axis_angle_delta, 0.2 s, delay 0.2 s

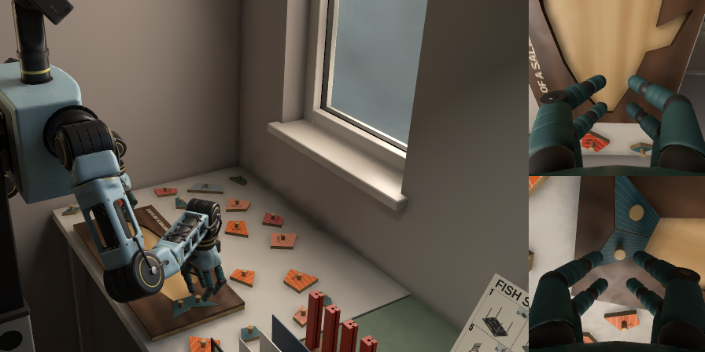R 347 -209 878, 0 0 -100, -26 97 0, 32, tips 19 -23 131, 19 26 131, -19 20 131, -19 -19 131. L 288 219 904, 0 0 -100, -100 0 0, 23, tips 19 20 131, 19 -20 131, -19 -20 131, -19 19 131. Base. Camera -289 -1410 1872, 50 74 -44, 84 -54 3

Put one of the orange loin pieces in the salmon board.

right position: -3.1 -7.5 1.1; rotation: 0.00 0.00 -1.00 20.0; gripper: 2.4; thumb: 0.0 0.3 0.0; index: 0.0 -0.6 0.0; middle: 0.0 -0.1 0.0; ring: 0.0 0.0 0.1
left position: 0.0 0.0 0.0; rotation: 0.50 -0.86 -0.04 0.1; gripper: 2.3; thumb: 0.0 -0.1 0.0; index: 0.0 0.0 0.0; middle: 0.0 0.0 0.0; ring: 0.0 0.0 0.0
base: 0.0 0.0 0.0
